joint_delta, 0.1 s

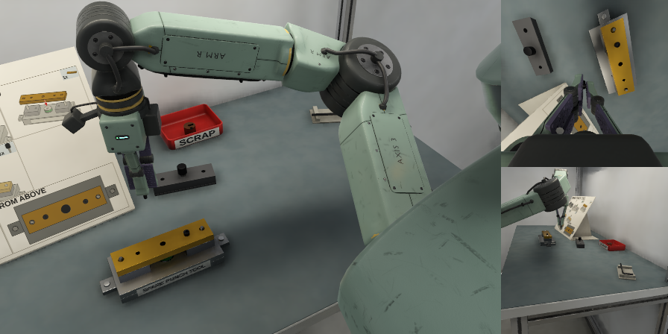R joints 37 112 -70 100 -65 105 11, 656 141 114, 0 -1 -100, -86 51 -1, 5. Torso joints 572. Base. Camera 113 305 587, 63 -44 -64, -58 -81 -2

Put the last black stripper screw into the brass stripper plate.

R486473523516485522294495
